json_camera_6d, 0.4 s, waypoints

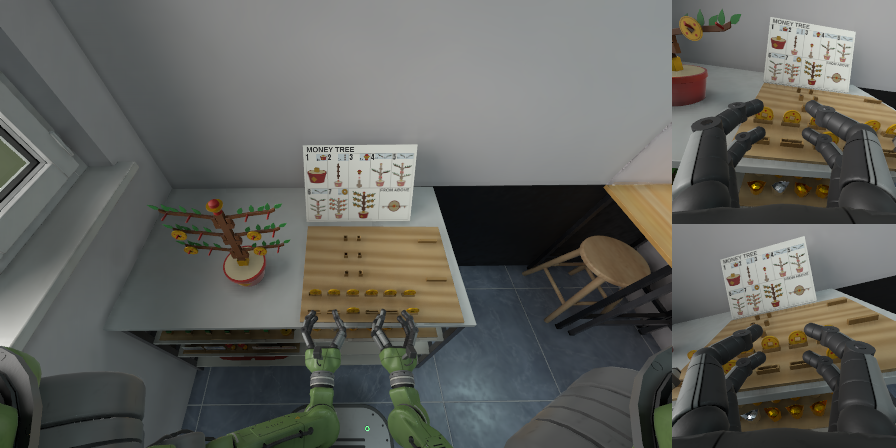R 162 270 806, -2 -73 68, 98 12 15, 46, tips 18 -31 147, 18 31 147, -18 31 147, -18 -31 147. L -32 270 806, 1 -74 68, 99 -7 -9, 46, tips 18 31 147, 18 -31 146, -18 -30 147, -18 31 147. Base. Head 0 52. Camera 890, 0 -61 -79
{"right": {"position": [0.162, 0.270, 0.806], "rotation": [0.187, -0.670, -0.719, 0.982, 0.115, 0.148], "gripper": 0.046, "thumb": [0.018, -0.031, 0.147], "index": [0.018, 0.031, 0.147], "middle": [-0.018, 0.031, 0.147], "ring": [-0.018, -0.031, 0.147]}, "left": {"position": [-0.032, 0.270, 0.806], "rotation": [-0.111, -0.674, -0.730, 0.994, -0.068, -0.088], "gripper": 0.046, "thumb": [0.018, 0.031, 0.147], "index": [0.018, -0.031, 0.146], "middle": [-0.018, -0.030, 0.147], "ring": [-0.018, 0.031, 0.147]}, "base": [0.000, 0.000, 0.000], "head": [0.000, 0.909]}

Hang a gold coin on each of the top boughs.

{"right": {"position": [0.162, 0.270, 0.806], "rotation": [0.175, -0.665, -0.726, 0.985, 0.111, 0.136], "gripper": 0.046, "thumb": [0.018, -0.031, 0.147], "index": [0.018, 0.031, 0.147], "middle": [-0.018, 0.031, 0.147], "ring": [-0.018, -0.031, 0.147]}, "left": {"position": [-0.033, 0.270, 0.806], "rotation": [-0.105, -0.675, -0.731, 0.994, -0.064, -0.084], "gripper": 0.046, "thumb": [0.018, 0.031, 0.147], "index": [0.018, -0.031, 0.146], "middle": [-0.018, -0.030, 0.146], "ring": [-0.018, 0.031, 0.147]}, "base": [0.000, -0.069, 0.002], "head": [-0.008, 0.911]}
